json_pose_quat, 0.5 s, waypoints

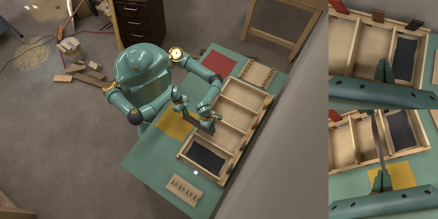R 406 115 999, 45 19 -87, 39 -92 0, 2. L 589 194 998, 38 16 -91, 40 -92 1, 2. Base. Camera 983 -248 2396, -43 16 -89, 51 86 -9
{"right": {"position": [0.406, 0.115, 0.999], "rotation": [0.050, -0.949, -0.191, -0.247], "gripper": 0.002}, "left": {"position": [0.589, 0.194, 0.998], "rotation": [0.040, -0.957, -0.198, -0.207], "gripper": 0.002}, "base": [0.000, 0.000, 0.000]}

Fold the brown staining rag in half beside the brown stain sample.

{"right": {"gripper": 0.003}, "left": {"gripper": 0.000}, "base": [0.003, 0.044, -0.001]}
